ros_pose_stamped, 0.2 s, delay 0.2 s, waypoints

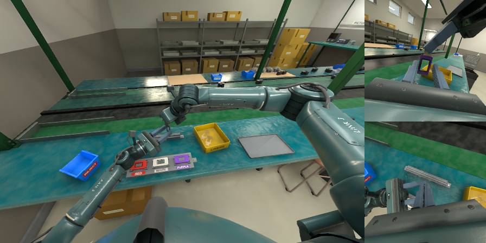R 534 -27 183, 48 32 -82, 56 -83 0, 1. L 528 -15 135, 52 -84 13, -85 -53 0, 37. Base. Head -10 40. Camera 113 -15 534, 75 -14 -64, -18 -98 0
right_pose: {position: {x: 0.5344, y: -0.0268, z: 0.1833}, orientation: {x: -0.913, y: -0.276, z: -0.287, w: 0.089}}
right_gripper: {position: 0.0012}
left_pose: {position: {x: 0.5277, y: -0.0154, z: 0.1349}, orientation: {x: 0.575, y: -0.321, z: 0.659, w: 0.365}}
left_gripper: {position: 0.0370}
base: {forward: 0.0000, left: 0.0000, turn_left: 0.000}
head: {pan: -0.181, tilt: 0.699}

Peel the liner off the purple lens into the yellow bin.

right_pose: {position: {x: 0.5347, y: -0.0260, z: 0.1834}, orientation: {x: -0.911, y: -0.281, z: -0.288, w: 0.088}}
right_gripper: {position: 0.0026}
left_pose: {position: {x: 0.5317, y: -0.0218, z: 0.1355}, orientation: {x: 0.573, y: -0.319, z: 0.661, w: 0.366}}
base: {forward: 0.0002, left: -0.0004, turn_left: 0.000}
head: {pan: -0.169, tilt: 0.698}
